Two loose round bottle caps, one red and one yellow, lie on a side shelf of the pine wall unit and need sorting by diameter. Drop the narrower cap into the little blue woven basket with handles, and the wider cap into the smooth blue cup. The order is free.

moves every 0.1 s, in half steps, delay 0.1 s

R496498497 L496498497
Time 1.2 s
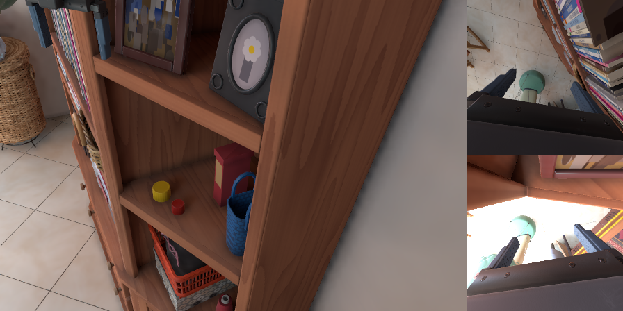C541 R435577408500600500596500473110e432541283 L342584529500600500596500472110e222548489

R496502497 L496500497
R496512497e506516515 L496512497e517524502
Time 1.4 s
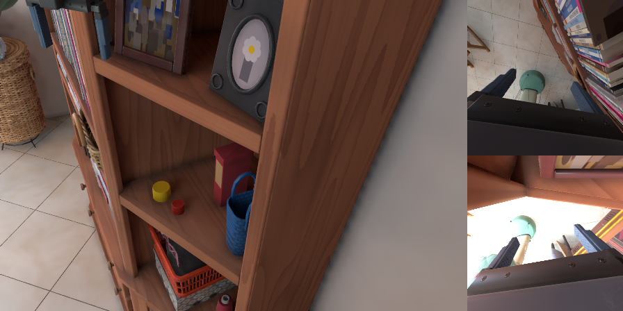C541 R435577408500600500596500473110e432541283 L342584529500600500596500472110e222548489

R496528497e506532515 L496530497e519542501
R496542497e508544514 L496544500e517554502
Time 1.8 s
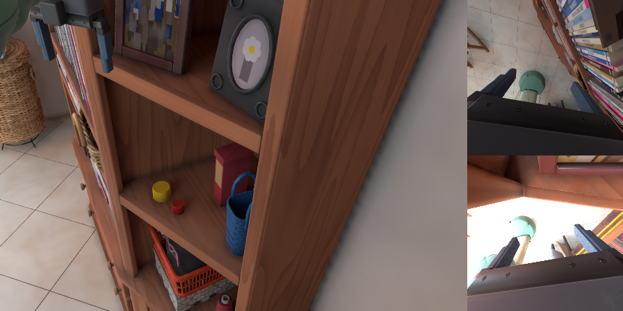C541 R435586408500600500596500473110e433550283 L342594529500600500596500472110e222557489

R496538497e508540514 L496538497e517550502
R495534496e505538513 L495534496e517548502
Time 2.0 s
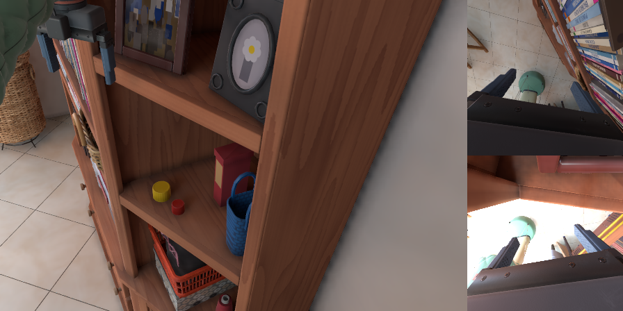C541 R435591409500600500596500473110e433554283 L342598529500600500596500472110e222562489

R495536496e506542515 L495538496e517550502
R496538497e508542514 L496540497e517550502
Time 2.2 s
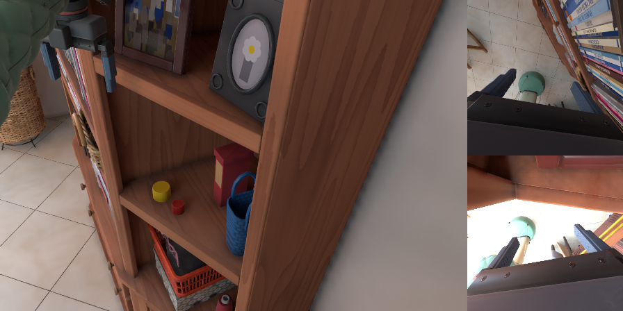C541 R435595408500600500596500473110e433559283 L342603528500600500596500472110e222566489

R497536499e506538515 L497536499e517548502
R497528499e504536516 L497528499e520544499
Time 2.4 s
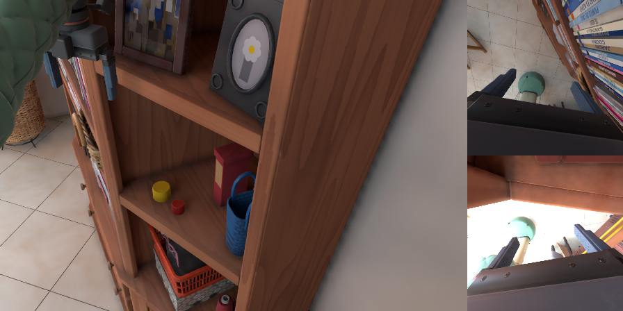C541 R435600408500600500596500473110e433563283 L342607529500600500596500472110e222571489

R496512497e503524514 L496514497e520530499
L496500497
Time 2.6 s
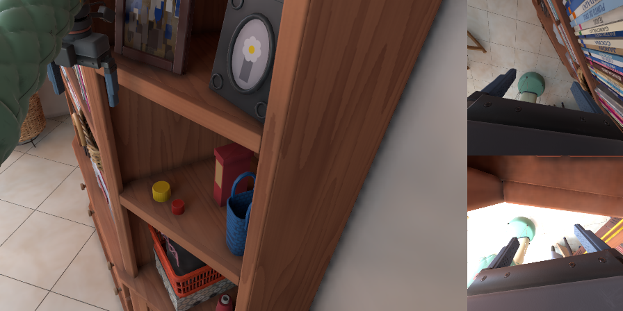C541 R435602408500600500596500473110e432566283 L342609529500600500596500472110e222574489

hold
hold
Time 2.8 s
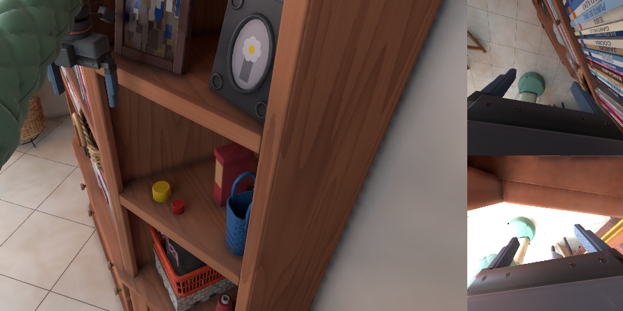C541 R435601408500600500596500473110e432566283 L342609529500600500596500472110e222573489

hold
R505520493510498497460
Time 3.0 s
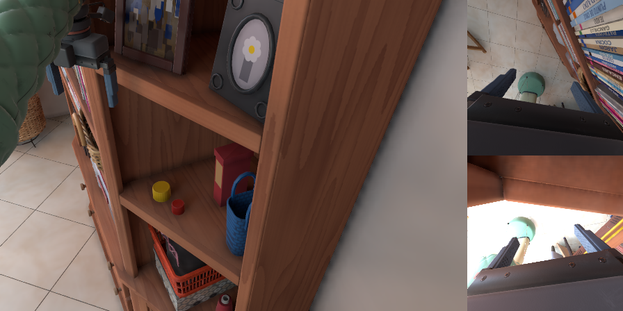C541 R435602408500600500596500473110e432566283 L342609528500600500596500472110e222573489

R513542486517498493460e517554468
R520562482525496491460e490532447
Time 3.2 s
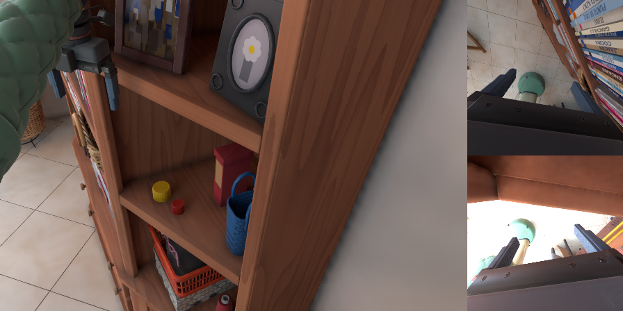C541 R437606407502600506596500473100e434572278 L342609529500600500596500472110e222573489

R526570481529494491461e472514438 L497494495
R534580487533492489500e484540436
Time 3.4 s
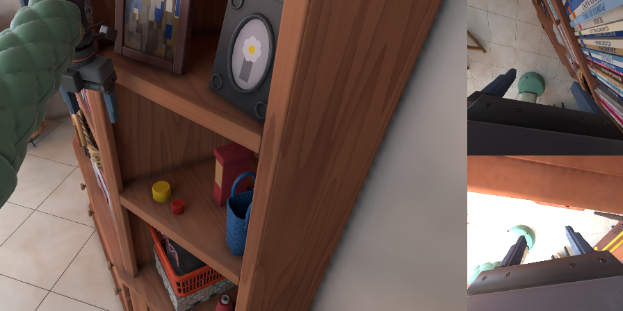C541 R439612406504599514597500475067e432573275 L342609529500600500596500472110e222573489

R544588493534492491500e500566445
R551592502532492492500e506566456
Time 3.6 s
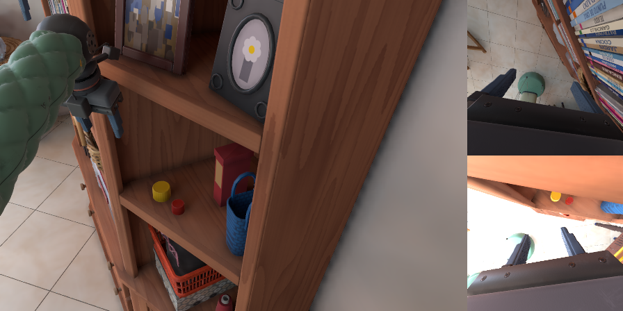C541 R445624405507595529598499479061e429580263 L341609528500600500596500473110e222573489

R556590507533492494500e504558464
R554590508533492494500 L498498501
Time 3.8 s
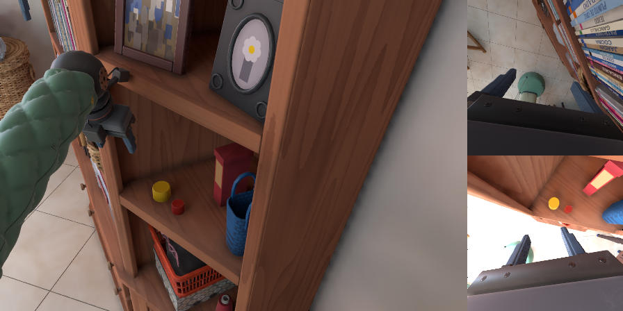C541 R451634406508591541598500482061e428586258 L342609528500600500596500472110e223573489

R552586504533494494500
R552586504533492494500
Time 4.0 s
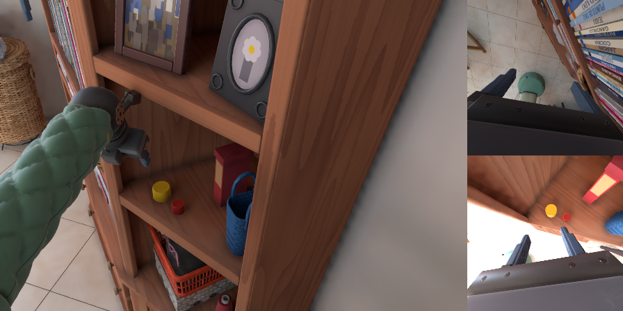C541 R457644406508585551599500484061e427591254 L342609529500600500596500472110e222573489

R552586504531492495500
R555586505532492496500
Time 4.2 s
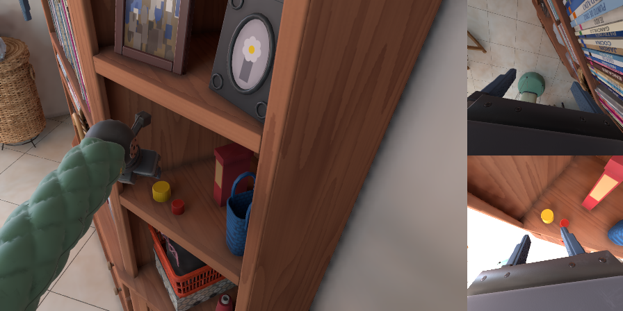C541 R462653407508578561599500487061e427596251 L341609529500600500596500472110e222573489

R554584503532494496500 L499500498
R547576502528494497500
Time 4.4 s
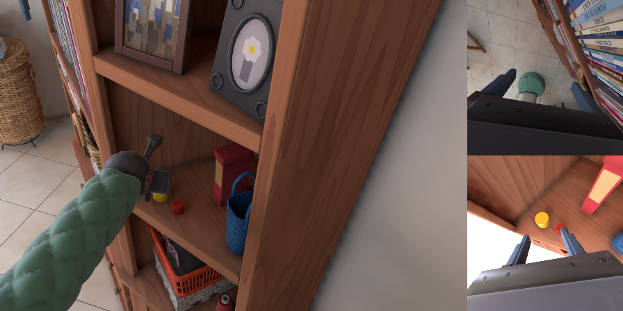C541 R469663408507570571600500490061e428603249 L342609529500600500596500472110e222574489

R538562503523494497500
R528544501519496497500
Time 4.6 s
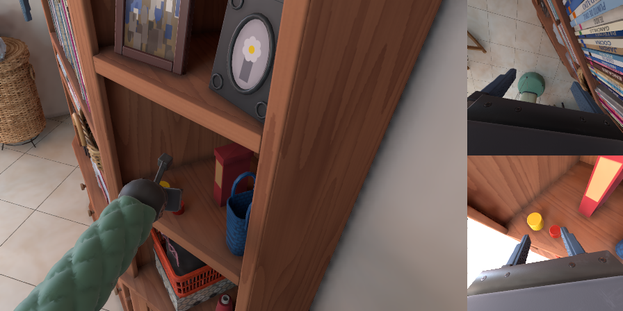C541 R473670408506564577600500493061e429609248 L342609529500600500596500472110e222574489

R518528500512498498500
R507512501506498499500
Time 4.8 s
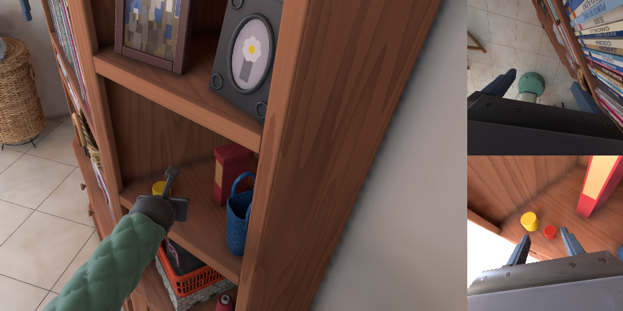C541 R476674408505560580600500494061e429614248 L342609529500600500596500472110e222574489

R500502500 L496496497
hold
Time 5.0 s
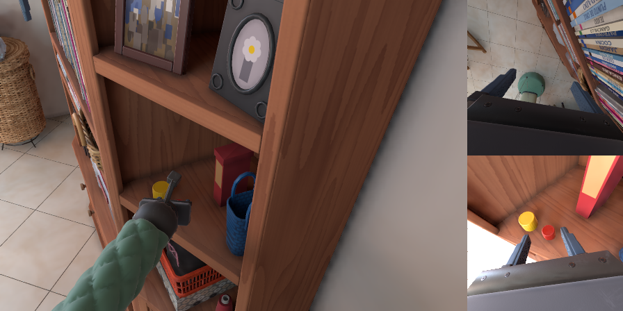C541 R476675409505559581600500494061e430615248 L342609529500600500596500472110e222574489

hold
hold
hold
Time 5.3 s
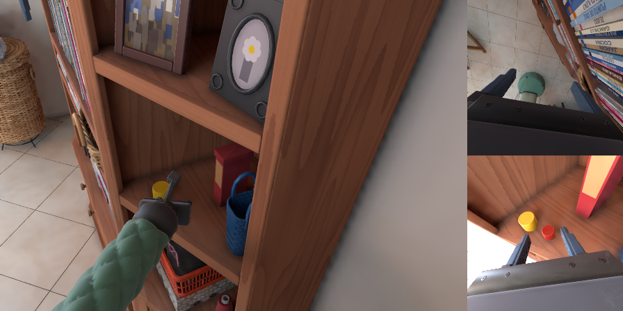C541 R476675408505559581600500494061e430615248 L342609528500600500596500472110e222574489

R498494496
R495492496
hold
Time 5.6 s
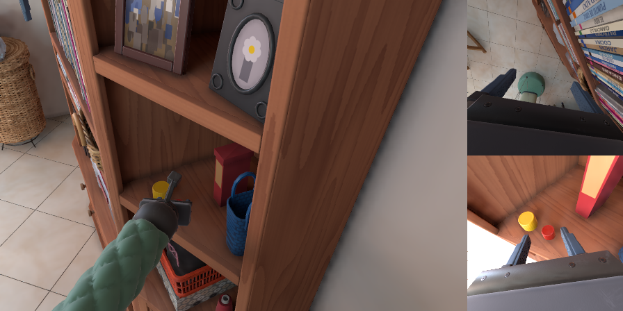C541 R476675408505559581600500494061e429615247 L342609528500600500596500472110e222574489

hold
hold
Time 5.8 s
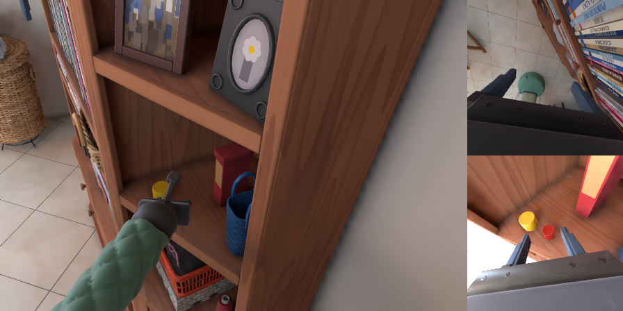C541 R476674408505559581600500494061e429615247 L342609528500600500596500472110e222574489

R501516515
R504536529
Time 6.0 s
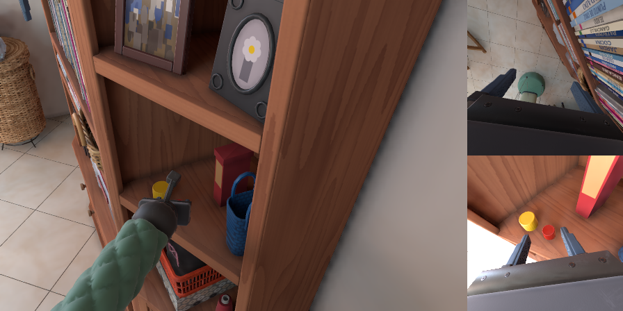C541 R476676409505559581600500494061e430615249 L342609528500600500596500472110e222574489

R505548538
R502546538 L497498499
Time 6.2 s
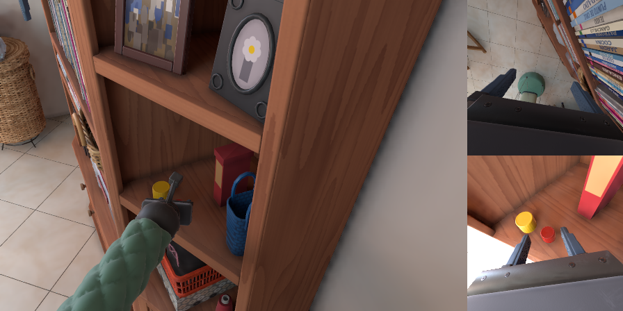C541 R477681414505559581600500494061e434616253 L342609529500600500596500472110e222574489

R500534530
R498522517500502500500
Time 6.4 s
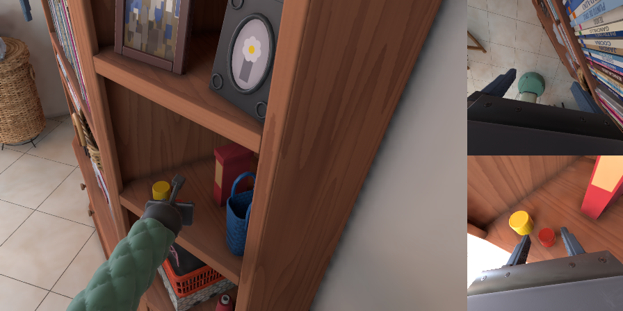C541 R477686417505559581600500494061e437616257 L342609529500600500596500472110e222574489

R497510506
L496496497
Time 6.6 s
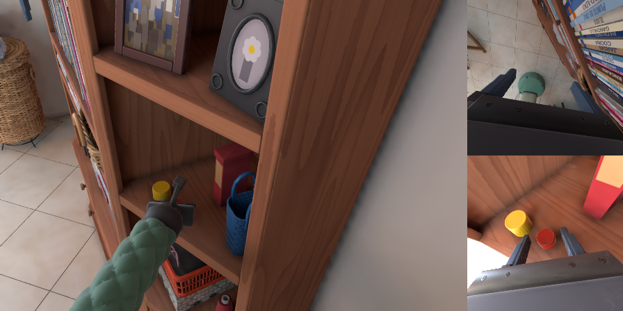C541 R477688418505559580600500493061e438616258 L342609529500600500596500472110e222573489

hold
R499496498500500500470
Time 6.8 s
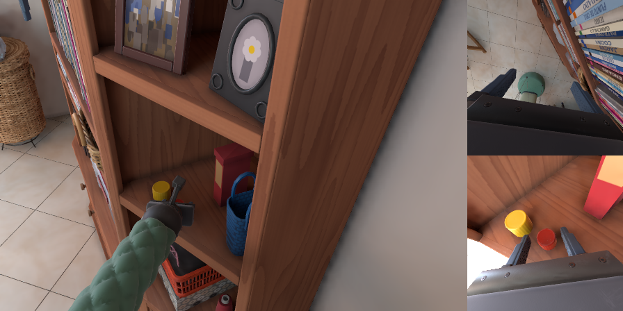C541 R477688418505559581600500493061e438616258 L342609529500600500596500472110e222573489

hold
R497496499
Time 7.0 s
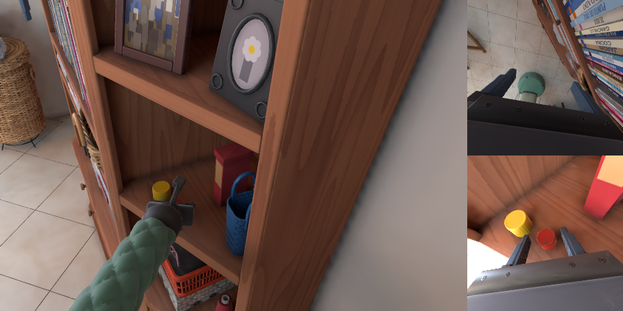C541 R477688418505559580600500493055e438616258 L342609529500600500596500472110e222574489

hold
hold
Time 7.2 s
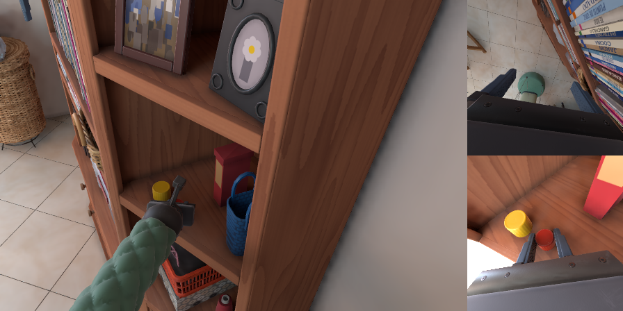C541 R477688418505559580600500493035e438616258 L342609529500600500596500472110e222574489

hold
R497496499500500500494
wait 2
R503474494502504499500
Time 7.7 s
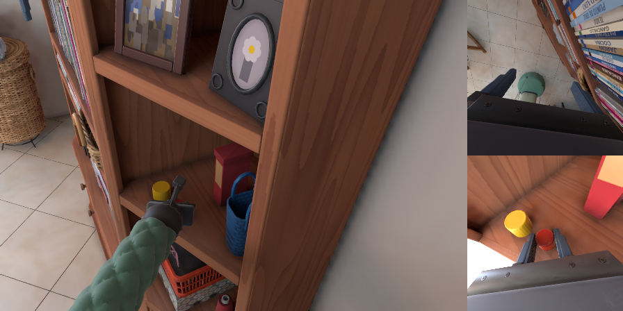C541 R477688418505559580600500493035e438616258 L342609529500600500596500472110e222574489

R509450486502508499500
R522430473502520499500
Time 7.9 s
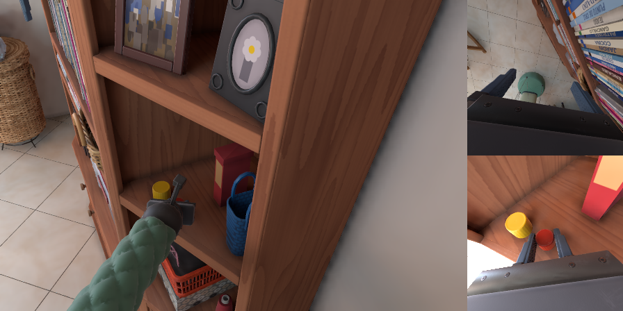C541 R479683417508559581600500491035e437614257 L342609529500600500596500472110e222574489

R536420461504530498500
R543414452505536497500
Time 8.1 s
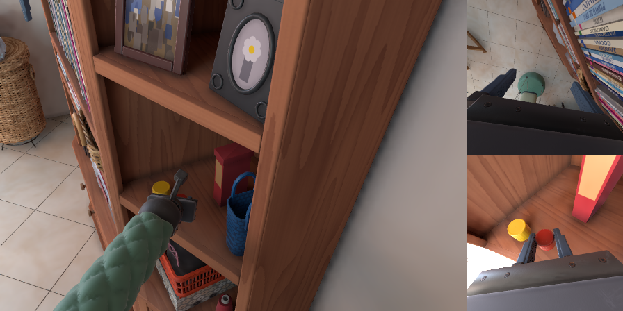C541 R483675413517558580598500480035e433605255 L342609529500600500596500472110e222573489

R544412451505538497500e465414494
R544414454505538497500e470460482
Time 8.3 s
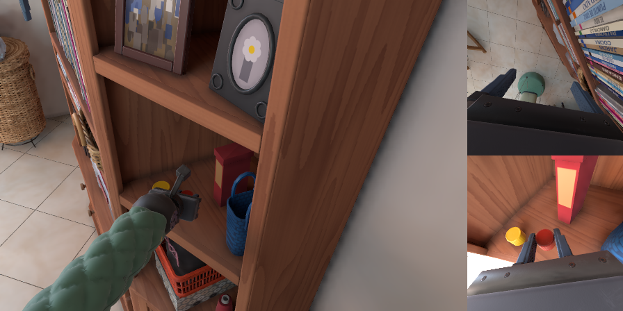C541 R487666408528556578594499466035e428594253 L341609529500600500596500472110e222574489

R545414453505538497500e477506469
R548414450504540495500
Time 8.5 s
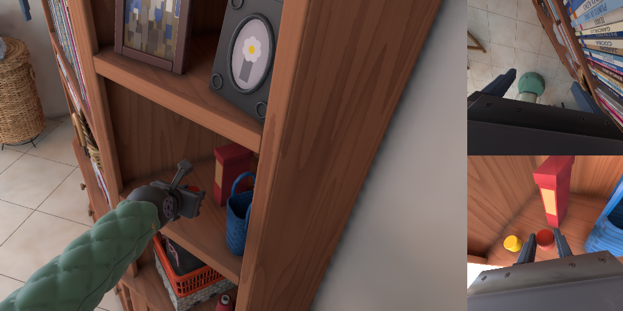C541 R492657403539555574589499454035e424594249 L341609529500600500596500472110e222574489

R549416447504540495500
R550416449504540495500
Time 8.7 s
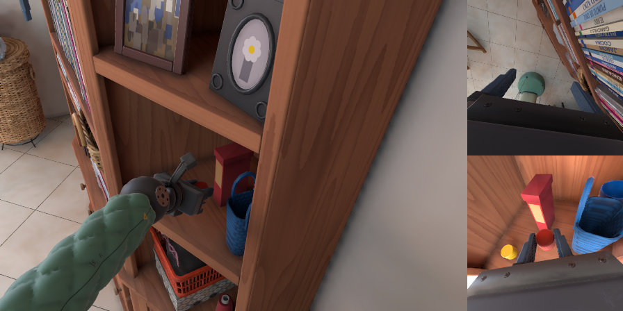C541 R498649398551553568581498441035e421596245 L342609529500600500596500472110e222574489

R551420455504538495500
R558430465503538494500
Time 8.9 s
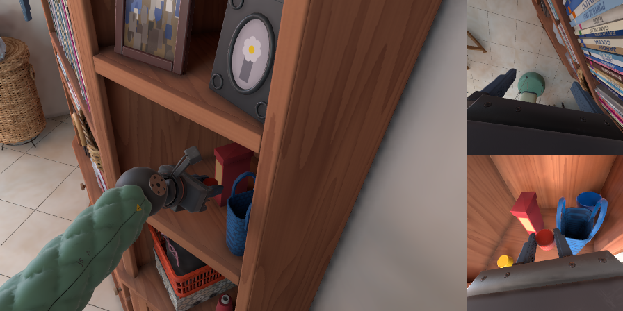C541 R503641393560551561572498431035e420598243 L342609528500600500596500472110e222574489

R567440473503538494500 L496498500
R573462488503536496500
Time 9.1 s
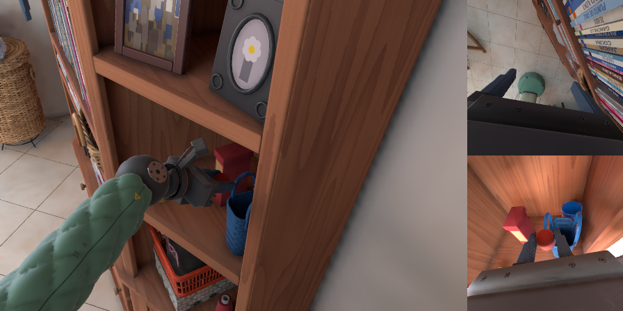C541 R511634390569549553562498421035e422599245 L341609529500600500596500472110e222574489

R575478501503534496500
R557492508500524496500
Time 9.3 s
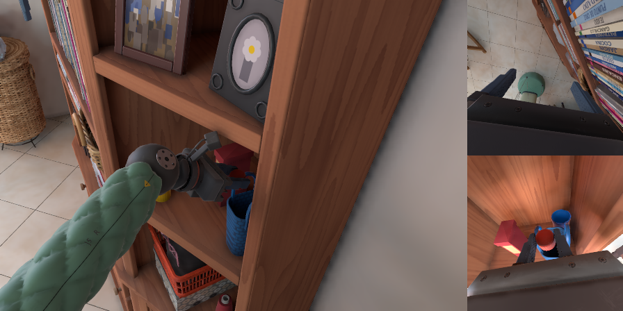C541 R519632390576548544551498414035e427601249 L342609529500600500596500472110e223574489

R539500509501516497500
R516500505501508497500
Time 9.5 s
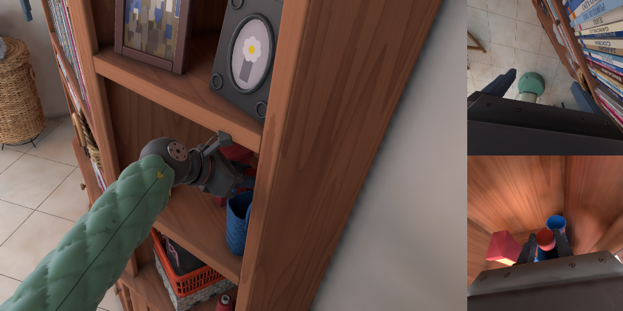C541 R523632391578547540547497412035e429602251 L342609529500600500596500472110e223574489

hold
R496494497 L495496496
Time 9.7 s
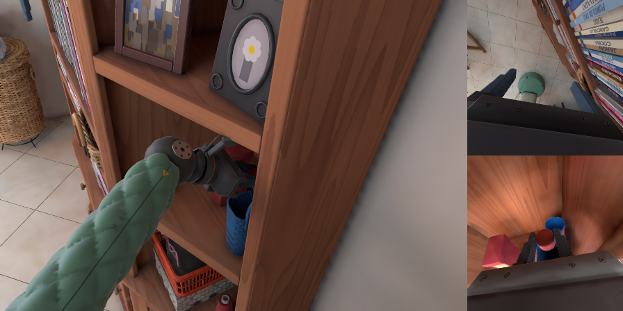C541 R525633391580547538544497410035e431603253 L342609529500600500596500472110e222574489

R496496497500500500500
R497498499500500500511
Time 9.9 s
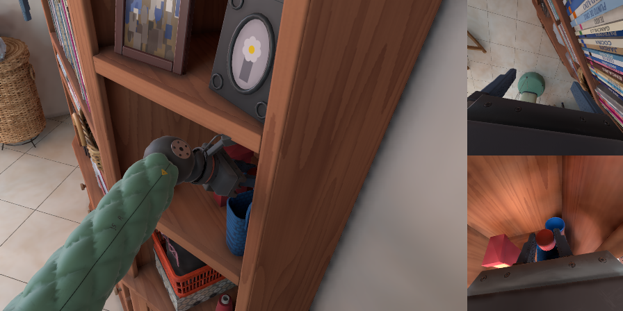C541 R525632391580547538545497410035e431603253 L341609528500600500596500472110e222574489

hold
L497498499
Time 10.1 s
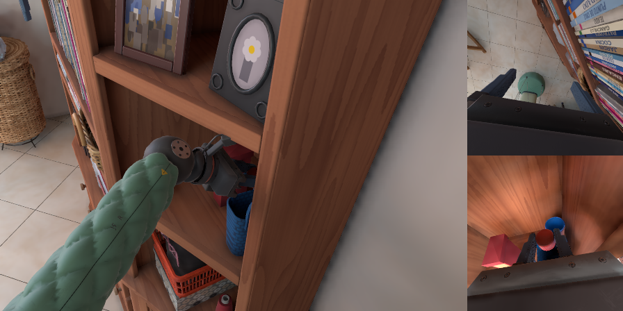C541 R525633391580547538545497411038e431603253 L342609528500600500596500472110e222574489

hold
hold
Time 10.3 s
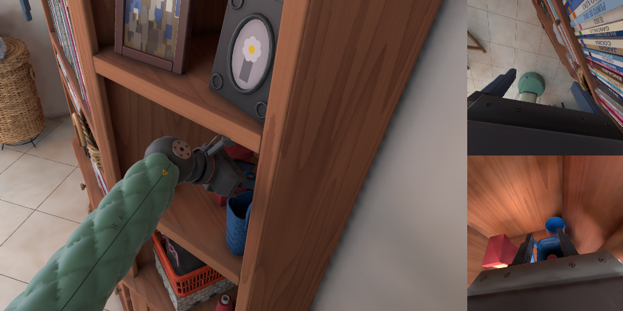C541 R525633391580547538545497411046e431603253 L342609529500600500596500472110e222574489

hold
hold
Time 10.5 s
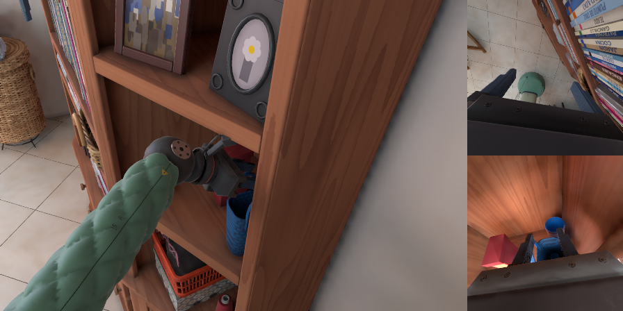C541 R525633391580547538545497411046e431603253 L342609529500600500596500472110e222574489

hold
hold
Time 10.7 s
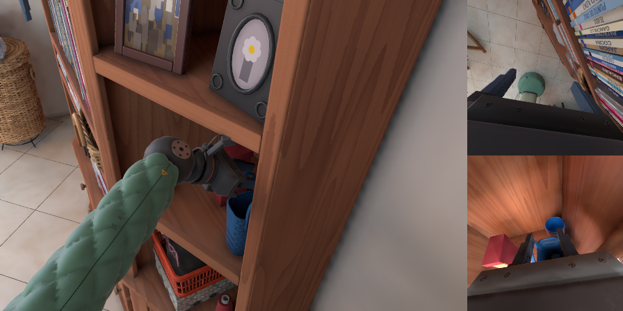C541 R525633391580547538545497411046e431603253 L342609529500600500596500472110e222574489

hold
hold
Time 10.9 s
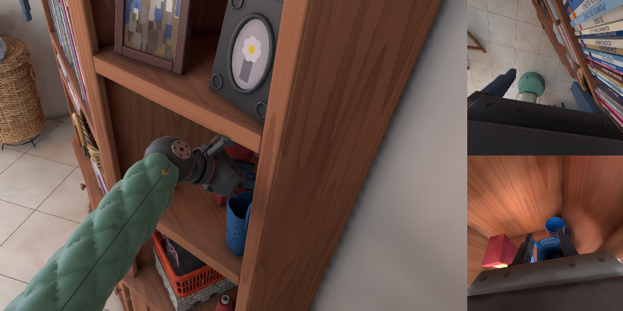C541 R525633391580547538545497411046e431603253 L342609529500600500596500472110e222574489

hold
hold
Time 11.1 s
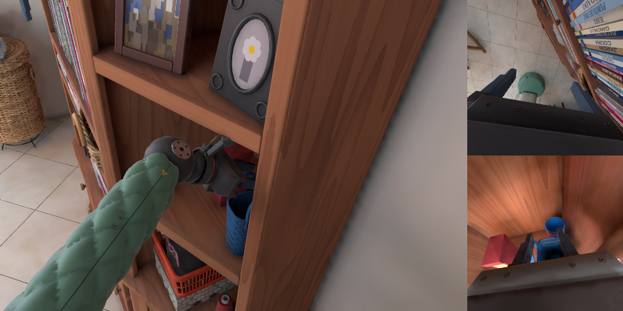C541 R525633391580547538545497411046e431603253 L342609529500600500596500472110e222574489

hold
R476492506499498503500
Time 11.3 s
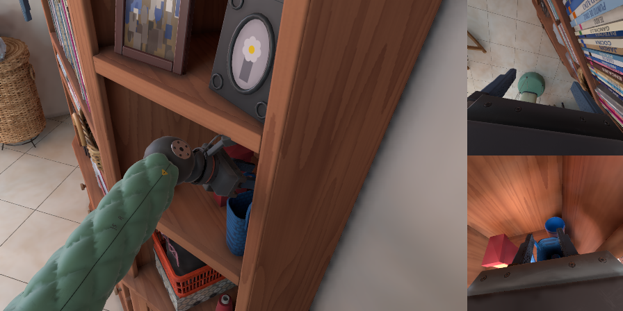C541 R525633391580547538545497411046e431603253 L342609529500600500596500472110e222574489

R453490514498494505500e507508505
R430498521498492505500e506508503
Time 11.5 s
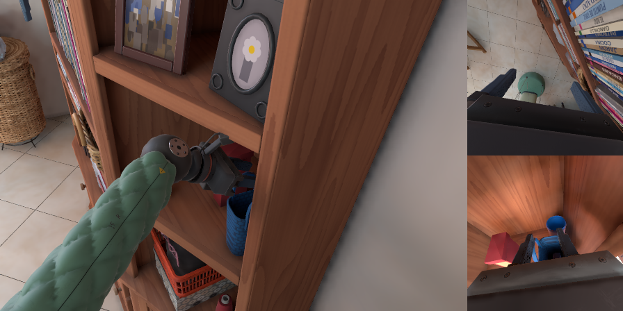C541 R520632393578549539546498411046e431603253 L342609529500600500596500472110e222574489

R418512528497490506500
R411530534496490509500
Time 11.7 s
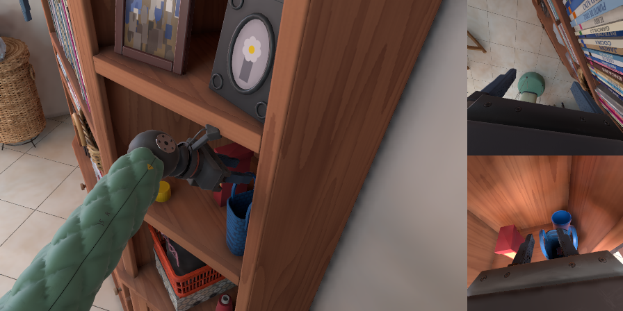C541 R512633396576551542549498413046e431603252 L342609528500600500596500472110e222574489

R413544537495490512505
R416556542495488512500
